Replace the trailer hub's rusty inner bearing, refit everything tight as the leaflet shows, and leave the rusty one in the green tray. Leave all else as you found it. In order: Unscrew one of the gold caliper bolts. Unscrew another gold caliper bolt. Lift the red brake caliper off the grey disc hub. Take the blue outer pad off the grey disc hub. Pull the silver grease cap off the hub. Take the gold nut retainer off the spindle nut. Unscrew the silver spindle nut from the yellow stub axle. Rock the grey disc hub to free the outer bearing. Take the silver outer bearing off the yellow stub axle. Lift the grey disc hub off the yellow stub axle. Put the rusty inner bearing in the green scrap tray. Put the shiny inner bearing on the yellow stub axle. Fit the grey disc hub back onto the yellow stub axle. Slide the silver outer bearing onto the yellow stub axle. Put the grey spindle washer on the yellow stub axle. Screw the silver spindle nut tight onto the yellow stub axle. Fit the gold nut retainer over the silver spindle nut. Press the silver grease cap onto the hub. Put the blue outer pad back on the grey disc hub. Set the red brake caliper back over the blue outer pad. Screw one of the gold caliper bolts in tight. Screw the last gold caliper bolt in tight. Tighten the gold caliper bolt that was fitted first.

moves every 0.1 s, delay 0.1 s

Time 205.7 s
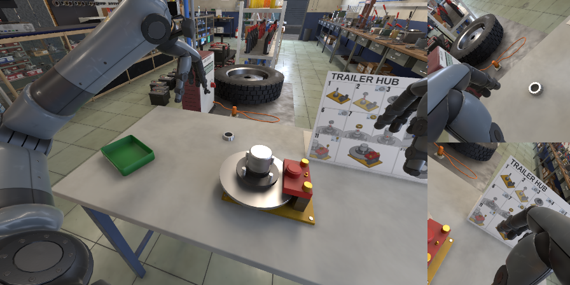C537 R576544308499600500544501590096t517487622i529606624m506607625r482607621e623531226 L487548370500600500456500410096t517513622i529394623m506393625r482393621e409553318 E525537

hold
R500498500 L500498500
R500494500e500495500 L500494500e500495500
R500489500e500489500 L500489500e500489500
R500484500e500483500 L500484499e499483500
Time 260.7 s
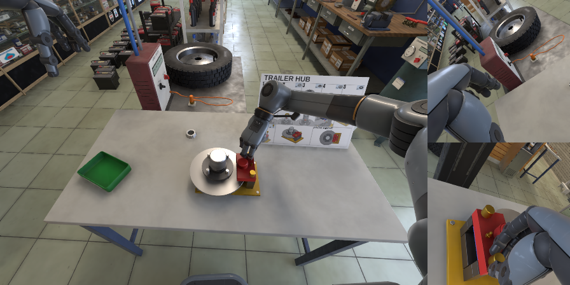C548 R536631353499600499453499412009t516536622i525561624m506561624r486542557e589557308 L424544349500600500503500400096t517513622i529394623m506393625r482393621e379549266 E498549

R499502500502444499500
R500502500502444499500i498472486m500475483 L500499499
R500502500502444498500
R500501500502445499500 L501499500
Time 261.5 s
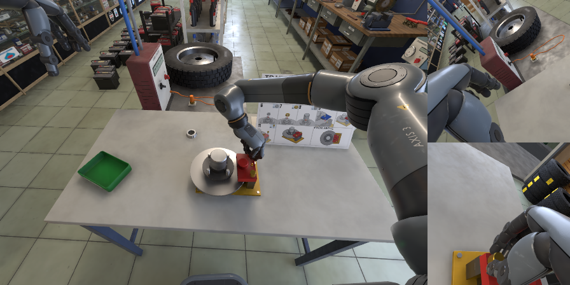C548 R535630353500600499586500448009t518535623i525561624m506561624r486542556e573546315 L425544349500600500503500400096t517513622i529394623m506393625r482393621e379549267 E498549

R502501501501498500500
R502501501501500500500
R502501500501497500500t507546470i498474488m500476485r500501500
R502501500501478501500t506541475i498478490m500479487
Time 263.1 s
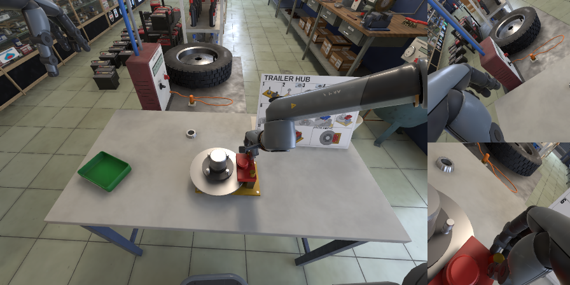C548 R536631353501600499473501596010t517534623i525561624m506562624r486543556e600524295 L424544349500600500503500400096t517513622i529394623m506393625r482393621e379549267 E498549

R501499501501485502500t500499500i500499500m500499500e504498495
R500499501500495501500t500499500i500501500m500501500
R500500501t500499500i500502500m500502500
Rt500499500i500502500m500503500
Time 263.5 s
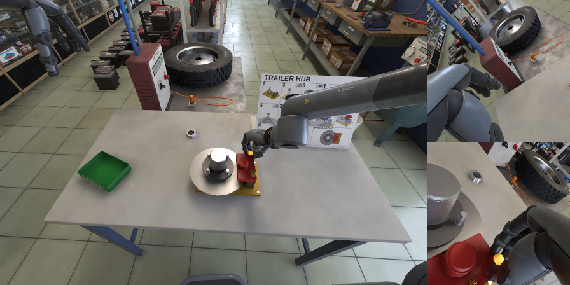C548 R536631353500600500459500591015t517531624i525563624m506563624r486543556e601523294 L425544349500600500503500400096t517513622i529394623m506393625r482393621e379549266 E498549

Rt500498500i500503500m500503500
Rt500498499
R499499499499513500500i500501500m500500499e508512499
R499498498499533499500t500497500m500500501r500498504
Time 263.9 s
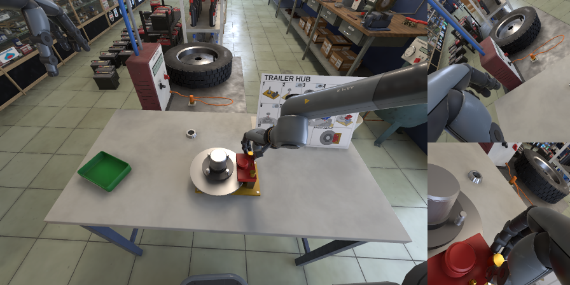C548 R536631353500600499466501594019t517529623i525565624m506565624r486543556e602525294 L425544349500600500503500400096t517513622i529394623m506393625r482393621e379549266 E498549

R500496499500547499500r500497506
R498495501500552499500i500501501m500501501r500498506
R498497501500555499500i500501500r500499504
R499499501500555498500r500500503e463510527
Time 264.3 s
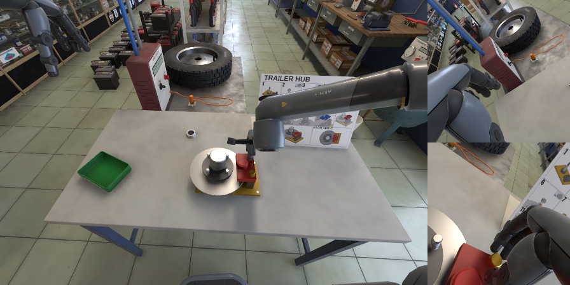C548 R535629353499600500540501592022t517527623i525566625m506566625r487540563e595530302 L425544349500600500503500400096t517513622i529394623m506393625r482393621e379549267 E498549

R500501501499555498500r500500503
R500500502499555499500
R500500501499555499500e468515517
R500501500499554499500r500500501
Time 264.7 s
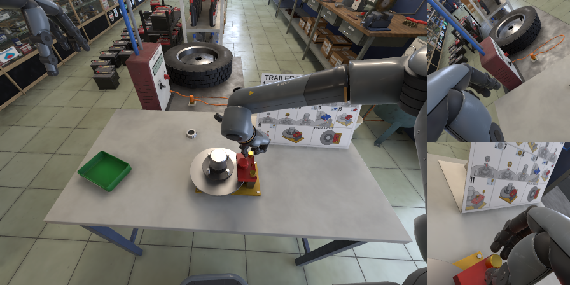C548 R535628353499600500595501531023t517527623i525566624m506566625r487540566e581536311 L425544349500600500503500400096t517513622i529394623m506393625r482393621e379549266 E498549

R500500501499554499500
R500500501499554499500
R501501501499554499500
R502501500500554499500
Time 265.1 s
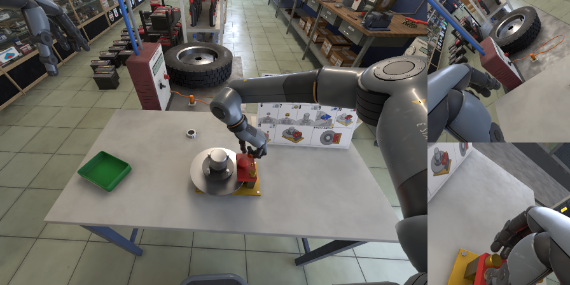C548 R535628353500600500587500452023t517527623i525566624m506566625r487540567e574546314 L425544349500600500503500400096t517513622i529394623m506393625r482393621e379549266 E498549

R502500500500554500500
R501500500500554500500
R502500500500554500500
R502500500500554500500e523510492
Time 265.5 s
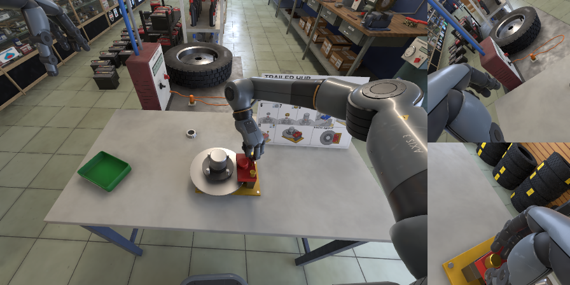C548 R535628352500600500524500403023t517527623i525566624m506566625r487540567e578555313 L425544349500600500503500400096t517513622i529394623m506393625r482393621e379549266 E498549

R502500499500554500500
R501500499500554500500
R500500499500554501500
R500500498501554500500
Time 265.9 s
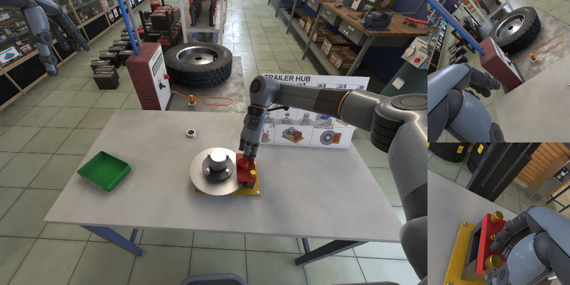C548 R535629352500600499445500417022t517527623i525566624m506566625r487540567e592557307 L424544349500600500503500400096t517513622i529394623m506393625r482393621e379549266 E498549

R501500498501554500500m500501500
R500501498501554501500
R500502498501554501500
R500503498501554501500
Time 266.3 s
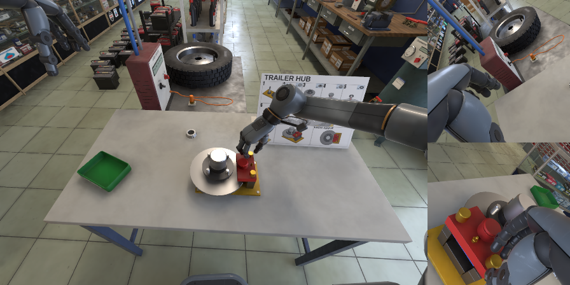C548 R536629352501600499401501484023t517527623i525566624m506567625r487540567e609555294 L425544349500600500503500400096t517513622i529394623m506393625r482393621e379549267 E498549

R499503498501545501500t500504500i500496500m500495500
R498501498501525501500
R498500499501508501500t500504500i500496500m500495500
R500500500t500504500i500496500m500494500
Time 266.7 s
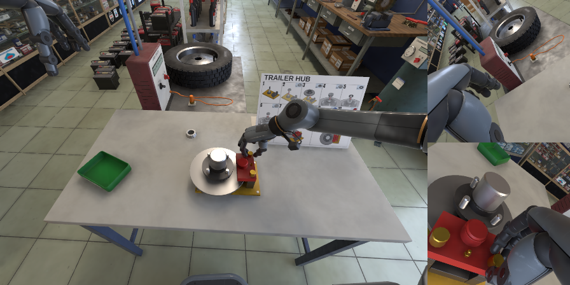C548 R535630352500600500404500528015t517530623i525563624m506562625r487540567e614551287 L425544349500600500503500400096t517513622i529394623m506393625r482393621e379549267 E498549

R500500500500500500500t500499500i500496500m500500499
Rt500500499i500501500m500499499
Rt501509498i500497499m500495498r500500499
R501500500501490500500t502517495i499493497m500490496r500500497
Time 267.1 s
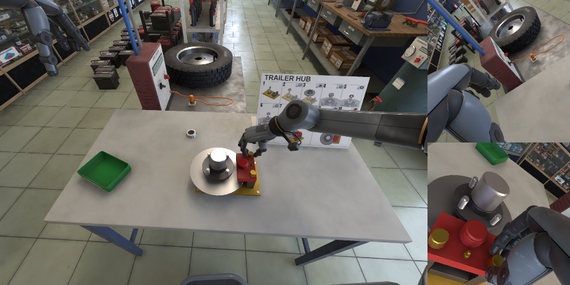C548 R535630352500600500404500528014t517531623i525562624m506561625r487540567e614550287 L425544349500600500503500400096t517513622i529394623m506393625r482393621e379549267 E498549

R501500500500468500500t502517495i499491497
R501501501500452499500t501517494m500490496r500500497
R500501502500446500500t501519493i499490497m500488495r500500497
R500501502500445500500t502521492i499489496m500487494r500500497
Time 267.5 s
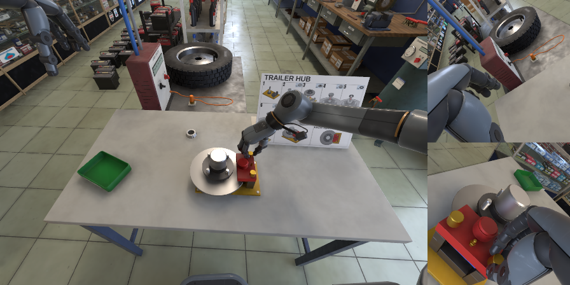C548 R536630352500600500406500466010t518533623i525561624m506560624r487540563e606557296 L425544349500600500503500400096t517513622i529394623m506393625r482393621e379549267 E498549

R500501502500445499500t502522491i499488496r500500497
R499501501500446499500r500500497
R499501501501446499500
R499501501501445499500t501522492i499489496r500501498
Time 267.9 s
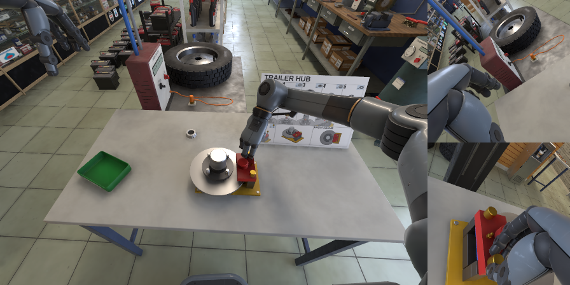C548 R535630352499600500461500408010t519534623i525561624m506559624r487540559e589559308 L425544349500600500503500400096t517513622i529394623m506393625r482393621e379549266 E498549

R499502501501445499500
R499502501501445499500
R499502501501445499500r500501499e475482509
R498502500501445499500
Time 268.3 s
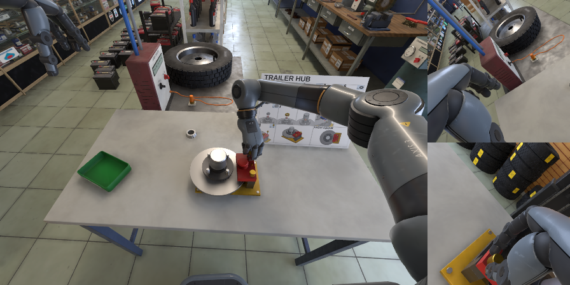C548 R535630353499600499542500409010t518533623i525560624m506560624r487542557e576555314 L425544349500600500503500400096t517513622i529394623m506393625r482393621e379549267 E498549

R498502500502445500500
R498501500501445500500
R499501499501445500500
R499501499501445500500t499522491r500501499
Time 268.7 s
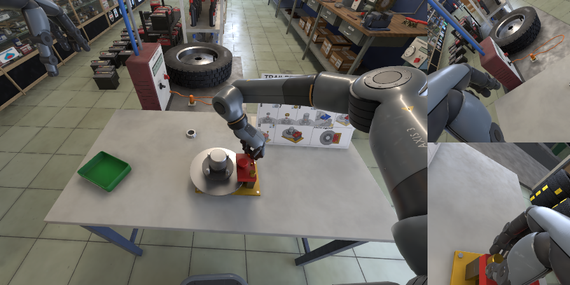C548 R535630353500600499595500469010t518533623i525560624m506560624r487542557e575546314 L425544349500600500503500400096t517513622i529394623m506393625r482393621e379549267 E498549

R499501499501445501500
R499501498501445501500
R499501498501445501500
R500501498501445501500
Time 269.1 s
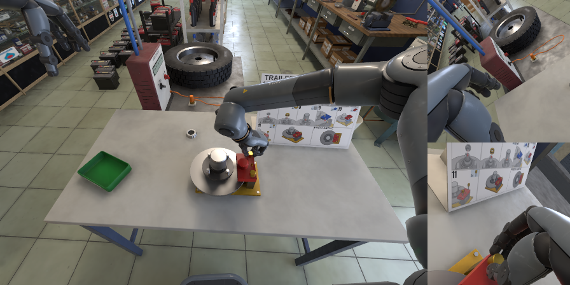C548 R535630353500600500588500548010t517533623i525560624m506560624r486543556e583536310 L425544349500600500503500400096t517513622i529394623m506393625r482393621e379549266 E498549

R500501497500445501500e531480480
R501500497500445501500
R501500497500445502500
R501500497501446502500e533489472
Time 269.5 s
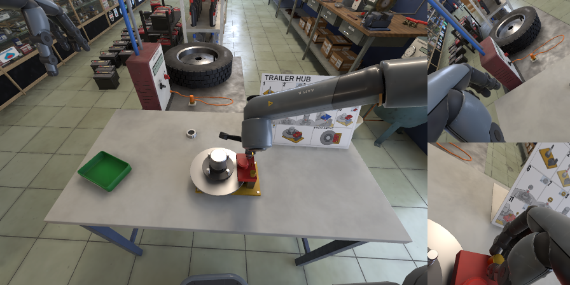C548 R536630353501600499524500597010t517533623i525560624m506560624r486543556e597529300 L425544349501600500503500400096t517513622i529394623m506393625r482393621e379549266 E498549

R501500496501448502500
R501500497500455502500t500515495i500493498m500491496e512487483
R501500498500473502500t500503499i500498499m500497499 L500500500
R500499498501489501500t500499500i500501500m500500499
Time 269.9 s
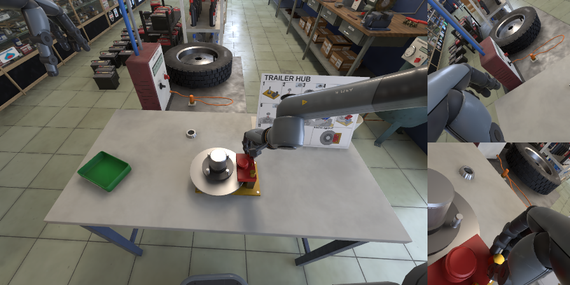C548 R536630353501600500462500593011t516533623i525561624m506561625r486543556e602524293 L425544349500600500503500400096t517513622i529394623m506393625r482393621e379549266 E498549

Rt500498500i500501500m500501500
Rt500498500i500501500m500502500
R500500499t500498500i500502500m500502500 L500500499
Rt500497500i500503500m500502500
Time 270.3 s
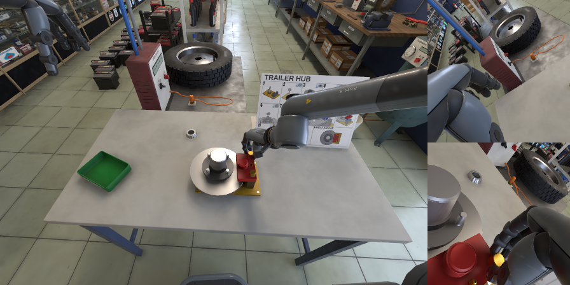C548 R536630352500600501460500592017t517530623i525563624m506564625r486543556e603524293 L424544349500600500503500400096t517513622i529394623m506393625r482393621e379549266 E498549

R499500499499506500500m500502500
R499499499499525500500e502512504
R499497500499544500500i500499500
R500495502500553499500m500499500
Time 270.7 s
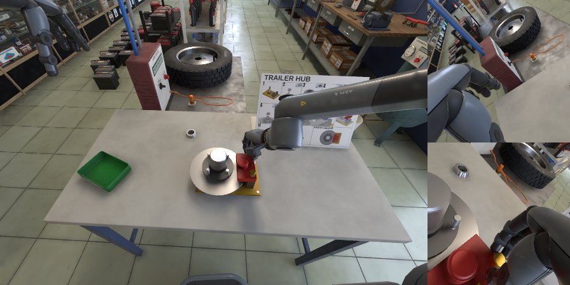C548 R536629352500600499494501600021t517528623i525566625m506566625r486543556e602528295 L424544349500600500503500400096t517513622i529394623m506393625r482393621e379549266 E498549

R499496502500555499500
R498498501500555499500i500499499e464509528
R499500501499555498500
R500500501499555498500
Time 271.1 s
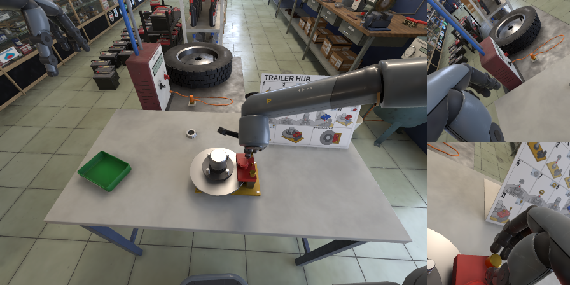C548 R535628353499600500569500572020t517528623i525564624m506565625r486543556e589533306 L424544349500600500503500400096t517513622i529394623m506393625r482393621e379549266 E498549

R500501501499555499500i500501500m500501499r500499503e468515518
R500500501500555499500i500501501m500501500r500498504
R500500501499555499500m500501500r500499505
R500501501499554499500i500501500r500499505
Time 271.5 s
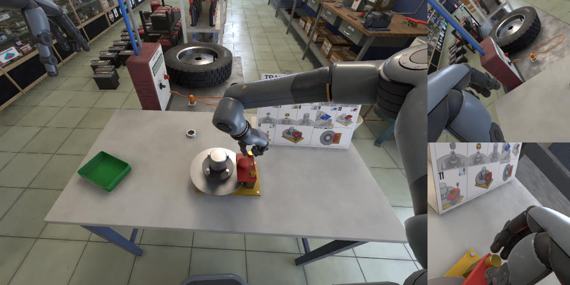C548 R535628353500600500600500497021t517528623i525565625m506566625r487542560e577541313 L424544349500600500503500400096t517513622i529394623m506393625r482393621e379549266 E498549

R501501501500554499500t500499501i500501500r500499505
R501500500500554500500r500499504
R502500500500554500500r500499503
R502501500500554500500
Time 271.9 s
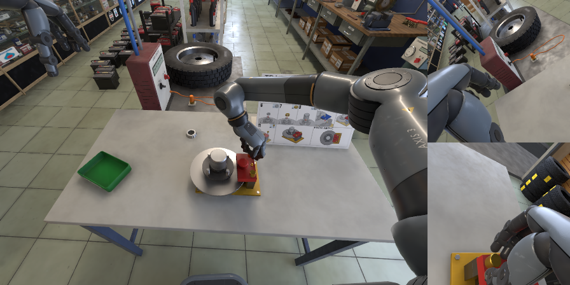C548 R535628352500600500565500424022t516527624i525566624m506566625r487540566e575551314 L424544349500600500503500400096t517513622i529394623m506393625r482393621e379549266 E498549

R502500500500554500500r500500501
R502500500500554500500
R502500500500554500500e526508491
R501500499500554501500
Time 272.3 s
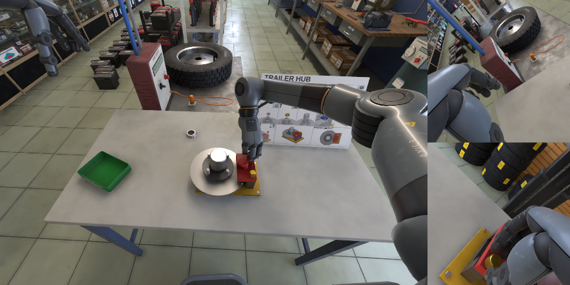C548 R535628352501600500488500401022t516527624i525566624m506566625r487540567e583557311 L424544349500600500503500400096t517513622i529394623m506393625r482393621e379549266 E498549

R501499499500554501500
R501500498500554500500
R500500498501554500500
R500501499501554501500
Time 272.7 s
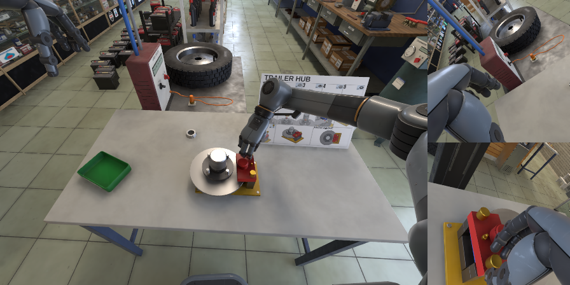C548 R535629352501600499419501441022t516527624i525566624m506566625r487540567e600558301 L424544349500600500503500400096t517513622i529394623m506393625r482393621e379549266 E498549

R500502498501554501500
R500502498501554501500
R499502498501549501500t500504500i500497500m500497500
R499501498501531501500t500506500i500496500m500495500
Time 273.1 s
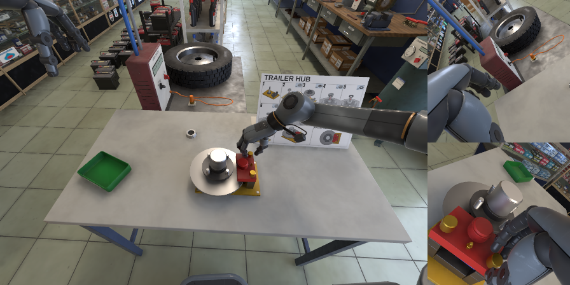C548 R536630352501600499401501517021t516528624i525566625m506566625r487540567e613553289 L424544349500600500503500400096t517513622i529394623m506393625r482393621e379549266 E498549

R498500499501513501500i500495500m500495500
Rt500505500i500495500m500498500
R500500500t500501500i500495500m500501500
Rt501507498i500498499m500497499
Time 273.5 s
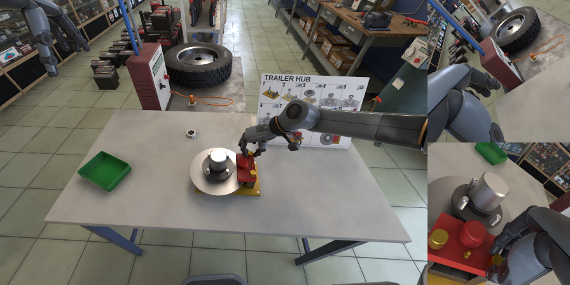C548 R535630352500600500404500528014t516531624i525561625m506563625r487540567e615551287 L424544349500600500503500400096t517513622i529394623m506393625r482393621e379549266 E498549

Rt502516495i500494498m500492497r500500498
R500500500501495500500t502517494i499492497m500491497r500500497
R500501501500475499500t502519494i499491497m500491497r500500497
R500502502500455499500r500500497
R500502502500447500500t502519493i499490496m500491496r500500497
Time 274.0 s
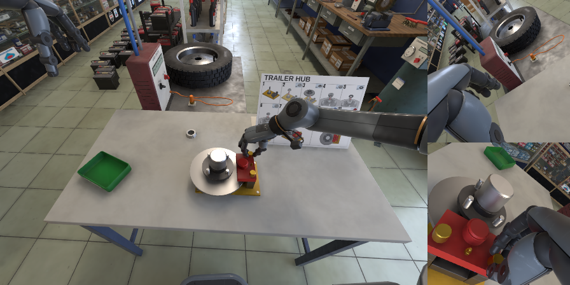C548 R536630352500600500400500502011t517533624i525561625m506561625r487540563e611556292 L424544349500600500503500400096t517513622i529394623m506393625r482393621e379549267 E498549

R500502502500445500500t502522492i499489496m500490496r500500497
R500502502500445499500t502524491i499488496m500489495r500500497
R500502502500445499500t502525490i499487496
R499503502500445499500r500501497
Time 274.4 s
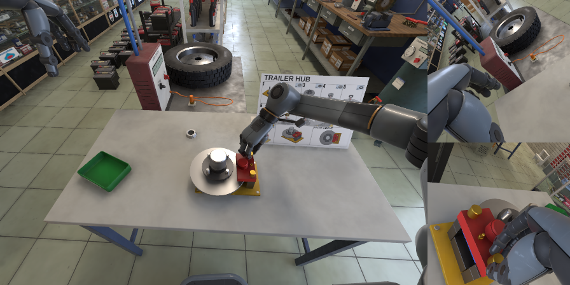C548 R536630352499600500430500428010t517534623i525561624m506561624r487540560e595560305 L424544349500600500503500400096t517513622i529394623m506393625r482393621e379549266 E498549

R499503502500445499500i499487495
R499503501501445499500
R499503501501445499500i499486495r500501499
R499503501501444499500
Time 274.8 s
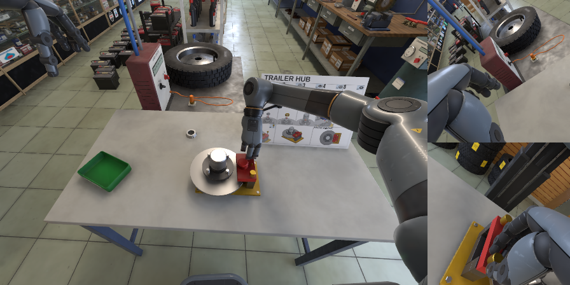C548 R535630353499600500505500400010t518534623i525561624m506561624r487541557e579558313 L424544349500600500503500400096t517513622i529394623m506393625r482393621e379549266 E498549

R499503500501444499500
R499503500501445499500t500524490r500501500e488479505
R499503500500445500500
R499502500500445500500
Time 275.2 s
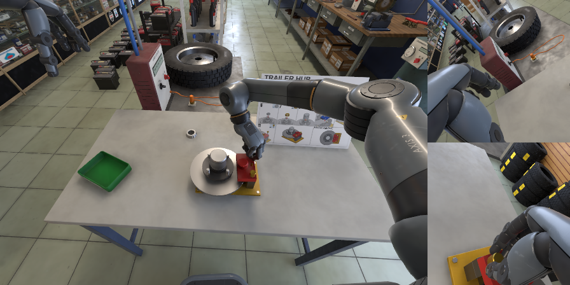C548 R535630353500600500577500436010t518534623i525561625m506561624r486543557e574549315 L424544349500600500503500400096t517513622i529394623m506393625r482393621e379549266 E498549

R500502500501445500500
R500502499501445501500
R500502499501444501500
R500502499501445500500
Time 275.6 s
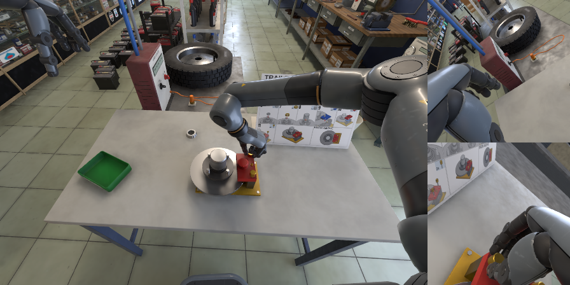C548 R535630353500600500599500514010t516534623i525561624m506561624r486543557e580540312 L424544349500600500503500400096t517513622i529394623m506393625r482393621e379549267 E498549

R501502499501445500500
R501502498500445501500e530480481
R501502498500445501500
R501501498500445501500
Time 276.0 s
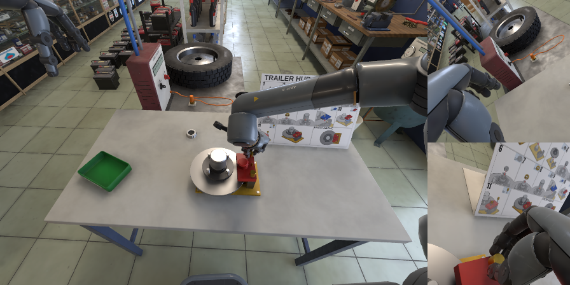C548 R535630353500600500557500582010t516534623i525560624m506561624r486543557e592531304 L424544349501600500503500400096t517513622i529394623m506393625r482393621e379549267 E498549

R501501498500445501500
R501501498501447501500e528491474
R501501498501451501500t502520493i499491497m500490496e515487481
R501501499500467501500t501508498i500496499m500496499
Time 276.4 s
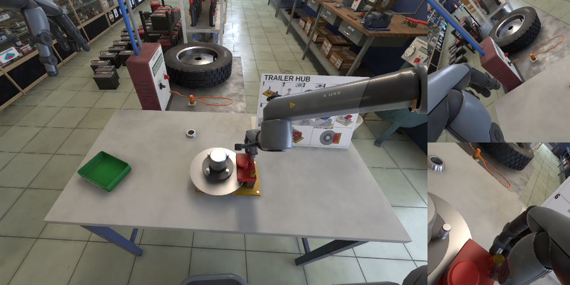C548 R535630353501600500481500598010t515534623i525560624m506562624r486543557e603527294 L424544349500600500503500400096t517513622i529394623m506393625r482393621e379549267 E498549

R501500500500485501500t500499500i500501500m500501500
Rt500499500
Rt500499500i500501500m500502500
Rt500498500i500502500m500502500
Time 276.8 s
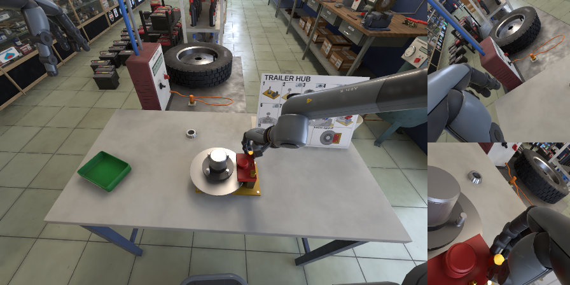C548 R536630353500600500460500591015t516531624i525562625m506564625r486543557e603525293 L424544349500600500503500400096t517513622i529394623m506393625r482393621e379549266 E498549

Rt500496500i500504500m500504500
Ri500504500
Ri500502500m500501500r500499502
R499500499500509500500t501499500r500499505
R499499500499530500500r500499505e500513506
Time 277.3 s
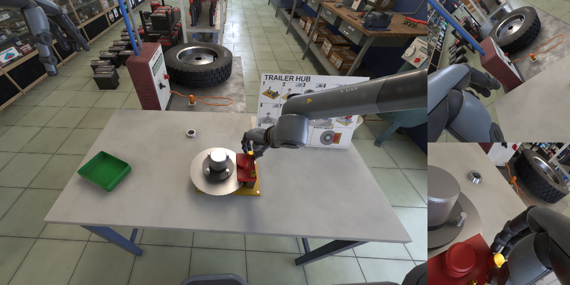C548 R536630353500600500461500592022t516528624i525566625m506567625r487542558e603526293 L424544349500600500503500400096t517513622i529394623m506393625r482393621e379549266 E498549

R499497501499547499500r500499506
R499495501500553499500r500499505
R499496502500554499500r500499504
R499499502500555498500e464508528
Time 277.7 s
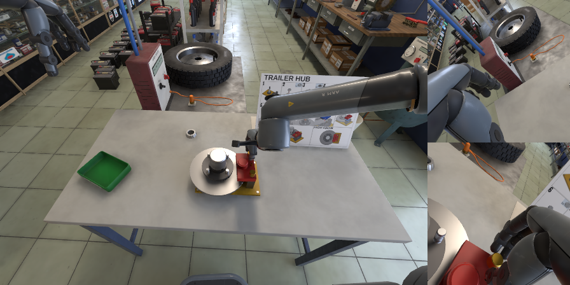C548 R535628353499600500528501596022t517527624i525566625m506566625r487541565e596531301 L424544349500600500503500400096t517513622i529394623m506393625r482393621e379549267 E498549

R499500501499555498500
R499500501499555499500
R500501501499555499500e467516518
R500501501499555499500
